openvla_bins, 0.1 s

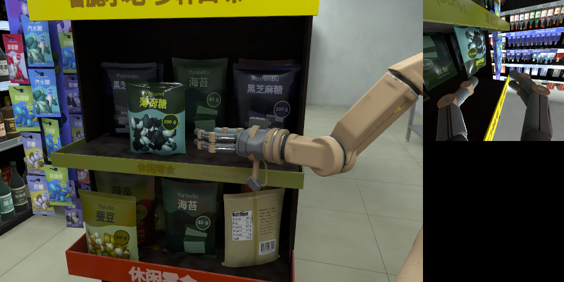R -2 -13 630, -83 -15 54, -56 20 -80, 49, tips 0 -32 122, 10 31 123, -10 31 123. Camera 1082, 0 -96 -29

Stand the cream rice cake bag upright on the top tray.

128 147 124 127 131 126 120 128 128 128 128 128 128 128 128 128
